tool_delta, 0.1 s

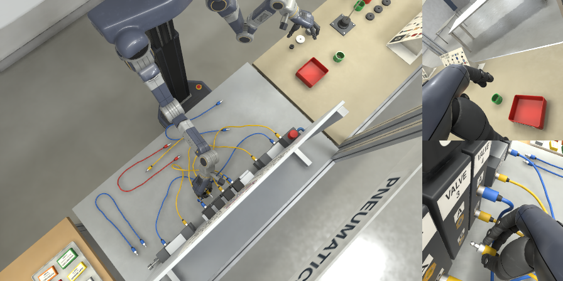R -15 1259 43, 32 92 -24, -74 9 -67, 9, tips 14 33 124, 23 57 125, 5 58 125, -10 43 56, -22 42 51. L 426 1020 755, 21 98 -3, -96 21 17, 96, tips 15 12 123, 24 -106 124, 6 -106 125, -10 -40 66, -21 -39 60. Base. Camera 2173, 0 97 24, 100 0 0

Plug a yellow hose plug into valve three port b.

R511500504500500500491t504524490i498488495m500489495r500500500l500500500 L500500500 B500500500
